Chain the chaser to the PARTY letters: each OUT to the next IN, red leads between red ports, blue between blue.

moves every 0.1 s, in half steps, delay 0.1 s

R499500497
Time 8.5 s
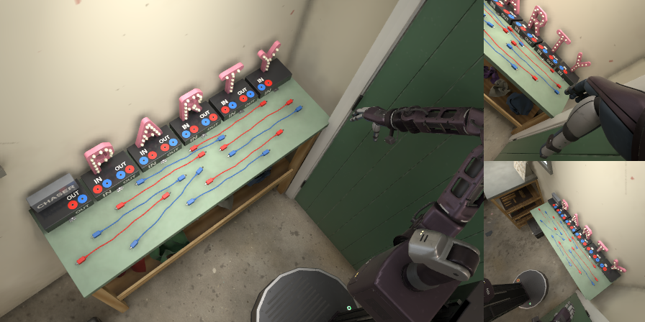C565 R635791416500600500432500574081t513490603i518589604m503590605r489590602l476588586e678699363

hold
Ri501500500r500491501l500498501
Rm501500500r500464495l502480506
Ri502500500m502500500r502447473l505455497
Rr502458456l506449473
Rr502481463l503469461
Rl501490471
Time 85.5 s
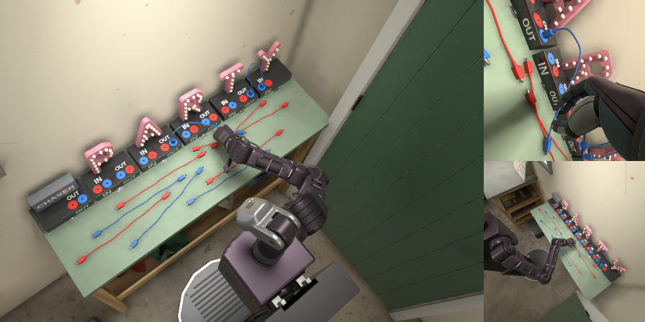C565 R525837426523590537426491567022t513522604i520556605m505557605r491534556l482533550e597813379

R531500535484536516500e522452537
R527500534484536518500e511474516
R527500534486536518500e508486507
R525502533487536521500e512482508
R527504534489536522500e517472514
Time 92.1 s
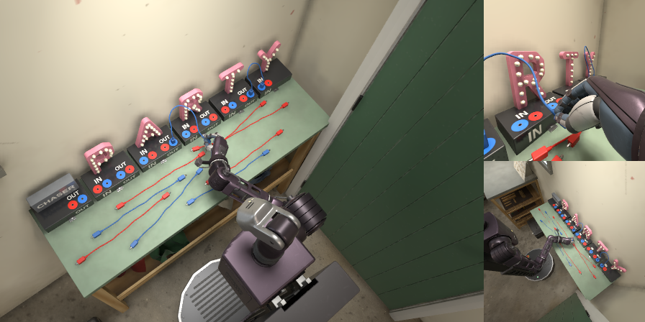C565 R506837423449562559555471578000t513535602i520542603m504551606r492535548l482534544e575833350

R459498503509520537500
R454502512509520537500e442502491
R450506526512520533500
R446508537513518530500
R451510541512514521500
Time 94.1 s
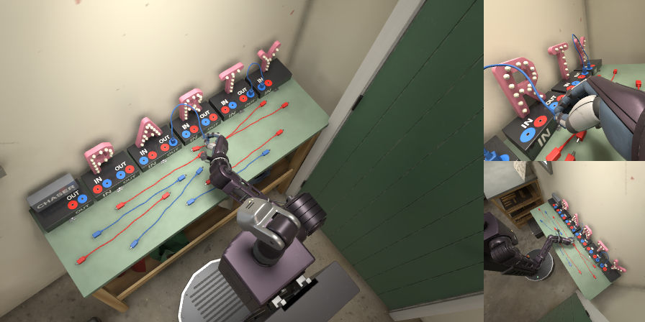C565 R510835423440561553559489580000t513535602i520542603m504551606r492535548l482534544e577834348

R546502500481476475500
R545502504482476473500
R544502506482476471500
R542504507484474472500
R539504509486474472500
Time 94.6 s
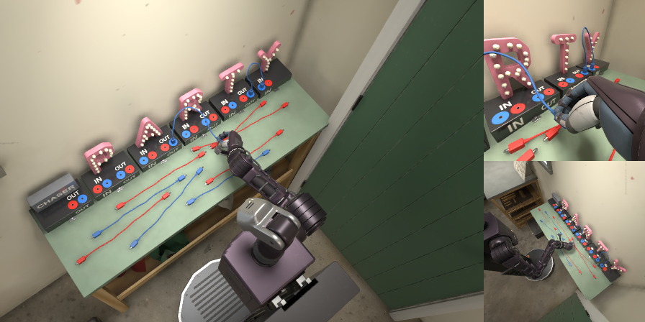C565 R522837423448580530539491592000t513535602i520542603m504551606r492535548l482534544e590829356

R537506510487476470500
R536506512488476471500
R533510515489474469500e555442562
R532510517491474470500e555436564
R534512519492476468500e541442554
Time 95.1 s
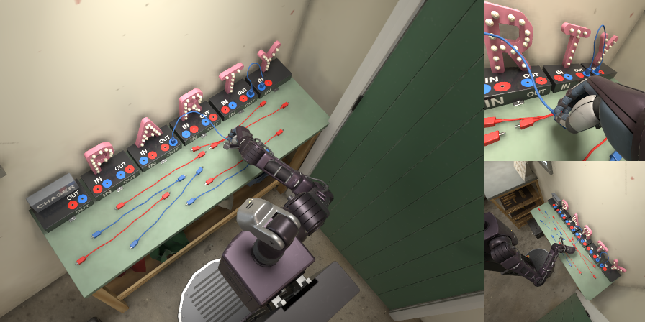C565 R531839426465593512516493598000t513535602i520542603m504551606r492535548l482534544e602818369

R530512518493476470500
R527514519495474469500
R525518519497474470500e520458534
R525524519498474468500e518456535
R523530518500476468500e512464529
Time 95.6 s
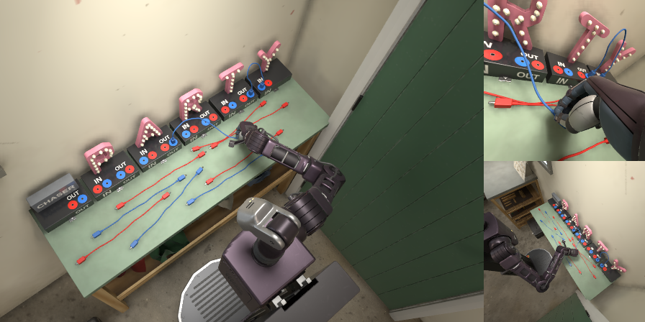C565 R539844431489599504494496600000t513535602i520542603m504551606r492535548l482534544e607808377

R520538515501476471500
R515544511502478475500
R511542506502484482500
R504534501502492488500
R501518498
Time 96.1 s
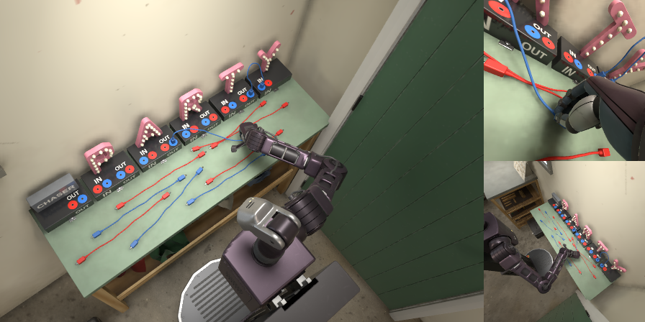C565 R543853434507600504478498597000t513535602i520542603m504551606r492535548l482534544e607806379

hold
R499506497
hold
hold
Rt502511496i499497499r500501499l500501500
Rt501505498i500502500m501494496r500500501l500500501
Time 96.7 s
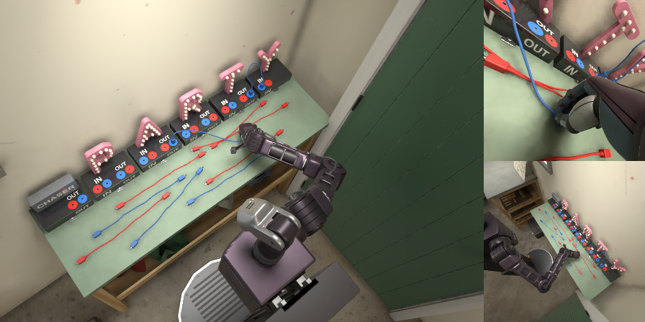C565 R543853434508600505477497597000t513535602i520541603m504551606r492535548l482534543e606806379

Rt500494501i501510502m501502498r500501504
Rt500486502i502516502m501507499r500499504l500499503
Rt500485502i500515502m501507500l500499503
Rr500498503
Rm500502500
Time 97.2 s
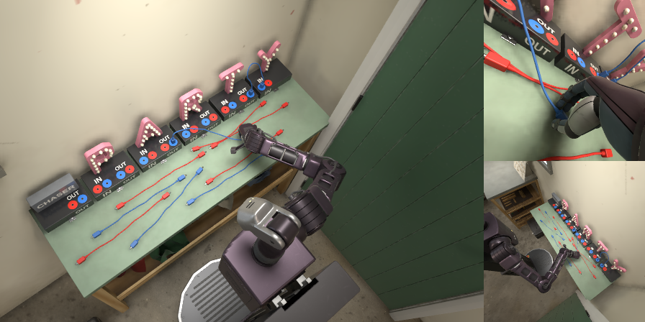C565 R543854434508600504478498597025t513521604i520558605m506558605r492534552l482533547e606807379

Rt500499500r500499502l500500501
Rr500500502l500500501
Rl501500503
Rr500501501
R498500499500498500500
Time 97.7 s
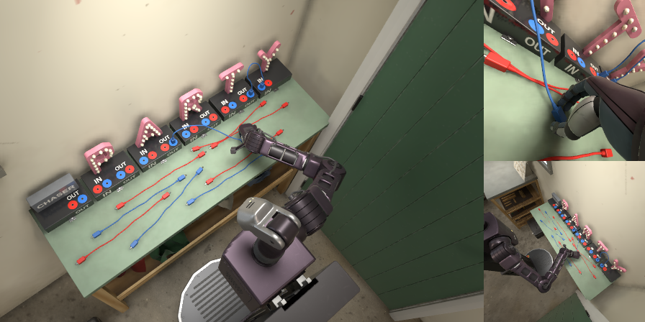C565 R543854434508600504478497597027t513520604i520559606m505559605r492533555l482533550e606807379

hold
hold
hold
R502478501t500502500i500498500m500499500
R504456501501502498500t501508498i500495499m500496499r500500499l500500499
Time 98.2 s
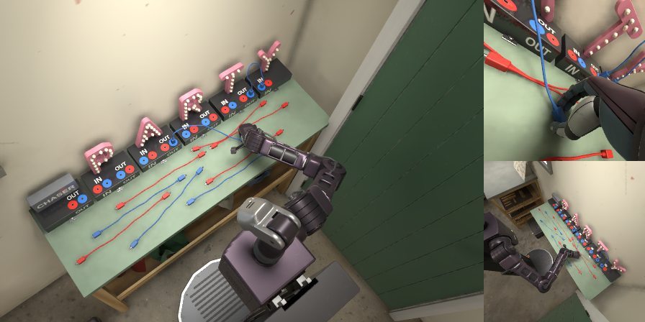C565 R543853434508600504477498597026t513520604i520559606m505559605r492534555l482533550e607806379

R511438510502502494500t500503500i500498500m500499500r499500500l500499500
R520432521505504491500t501509498i500495499m500496499r500500499l500500499e514456528
R537434535507506485500t500500501i500499500m500499500r500500501l500500501e519432540
R550442548509508480500t500507498i499496499m500496499r500500499l500500499e520420542
R558452553507508477500t499495501i500503500m500501501r500500501l500500501e515430532
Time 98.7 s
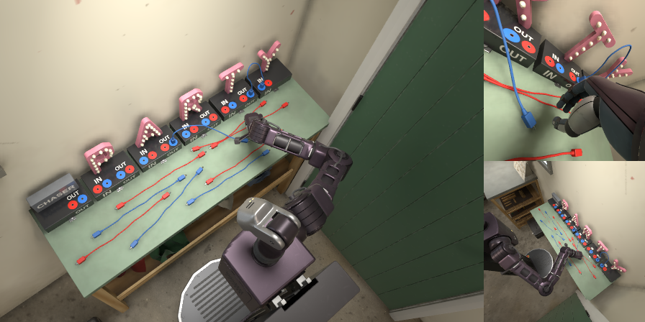C565 R550838441517598508480495598014t513527603i520553605m505554604r492534555l482533550e610794387

R557464552507508479500e508450521
R549482543506508481500i501503501e503474511
R537500535506508483500e496494505
R521508520504504489500
R508504509
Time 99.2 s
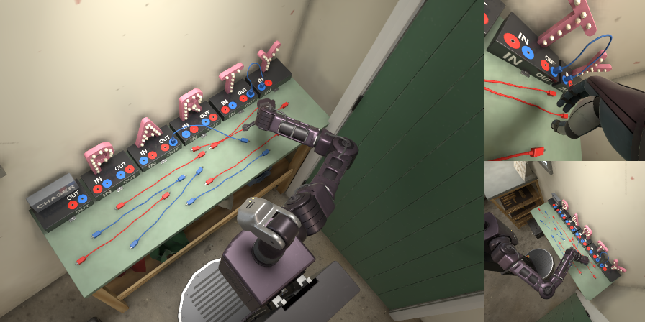C565 R562835451532594511486494599021t512523604i520556605m505556605r492534556l482533551e610788390

R500500500
hold
hold
B500504500
B500516500
B500532500
